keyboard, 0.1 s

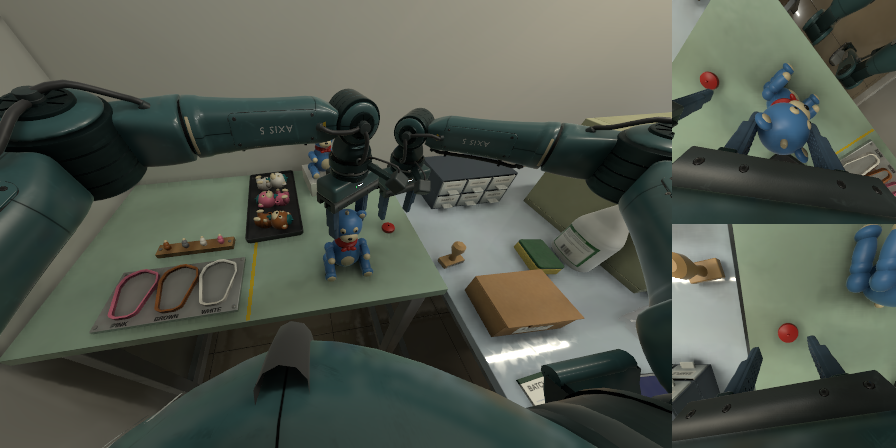R 150 383 431, 0 100 0, -92 0 -38, 64. L 22 326 327, 0 100 -1, -74 -1 -68, 63. Base. Camera 452, 0 71 71, 100 0 0

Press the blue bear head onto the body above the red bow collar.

L> f2 x9
